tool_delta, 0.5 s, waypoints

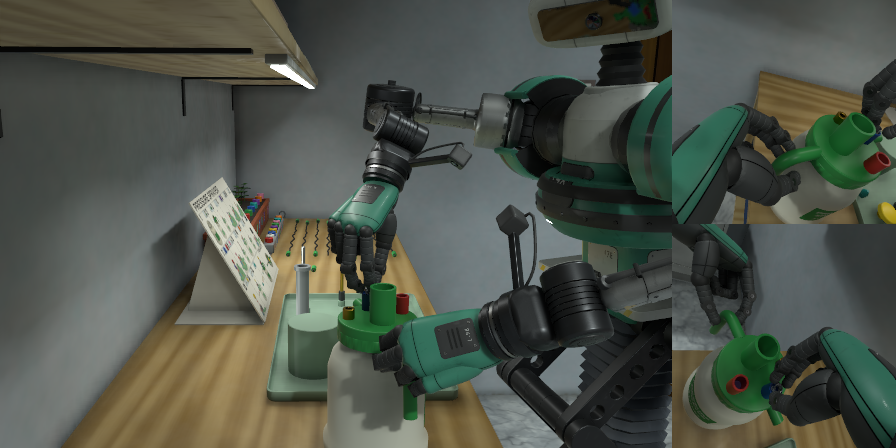R 48 243 793, 1 100 1, -57 1 -82, 8, tips 15 34 124, 24 55 125, 6 58 125, -10 41 60, -22 40 55. L 89 295 674, -15 59 79, 97 -7 24, 21, tips 15 -29 124, 24 -65 125, 6 -65 125, -10 -41 66, -22 -39 60. Base. Camera 474, 0 20 98, 100 -1 0

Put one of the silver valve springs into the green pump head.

R500500500500500500526t500488500i500516500m500514500r500498504l500499505 L500500500500500500499t500500500i500500500r500500500l500500500 B500500500
